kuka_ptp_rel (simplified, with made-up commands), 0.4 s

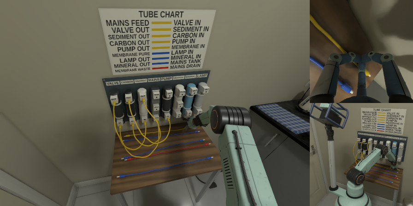R joints 18 57 75 64 15 -18, 700 -181 816, 58 3 -81, 45 -85 29, 0, tips 0 -5 132, 5 3 132, -5 4 132. Torso joints 281. Base. Head -8 36. Camera 59 198 1547, 80 -11 -59, -14 -99 0

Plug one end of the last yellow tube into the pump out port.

PTP_REL {A1 0.19, A2 1.72, A3 -3.92, A4 -6.68, A5 1.21, A6 6.81}
GRIP(26.0)
SET_thumb({thumb_x 0.0, thumb_y -7.2, thumb_z 9.6})
SET_index({index_x 5.5, index_y 4.4, index_z 16.0})
SET_middle({middle_x -5.5, middle_y 3.9, middle_z 15.4})
